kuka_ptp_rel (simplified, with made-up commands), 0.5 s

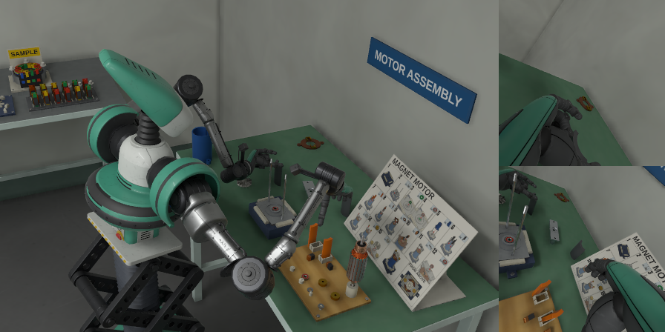R joints -8 70 47 116 92 -88 -10, 409 -411 208, 1 1 -100, 90 43 1, 96, tips 16 -23 118, 21 116 118, 4 117 119, -12 117 116, -28 113 96. L joints 116 6 -137 107 -158 92 42, 584 15 106, 89 -43 -19, -43 -90 0, 48, tips 15 -4 124, 15 -90 125, 6 -43 74, -10 -40 66, -22 -39 60. Torso joints 231. Base. Camera -577 -1223 1161, 54 65 -54, 78 -62 3

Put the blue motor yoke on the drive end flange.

R: PTP_REL {A1 -0.38, A2 0.08, A3 0.21, A4 0.00, A5 0.08, A6 0.17, A7 -0.03}
L: PTP_REL {A1 17.37, A2 16.06, A3 2.85, A4 12.49, A5 11.00, A6 -19.56, A7 -26.45}
L: GRIP(48.0)
